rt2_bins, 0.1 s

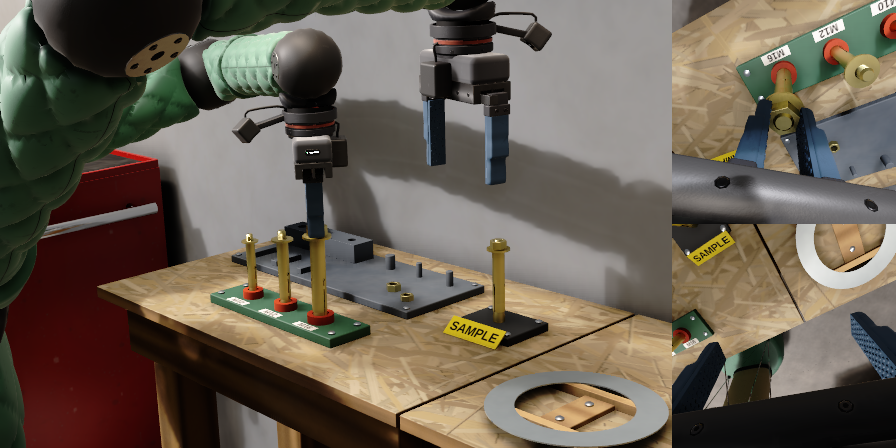R 620 -417 250, 0 0 -100, 0 -100 0, 110. L 553 -161 134, 0 0 -100, 39 92 0, 23. Camera -20 -1440 506, 41 87 -26, 90 -44 -5

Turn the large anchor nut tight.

0 128 128 128 128 128 128 0 128 128 128 128 128 95 255
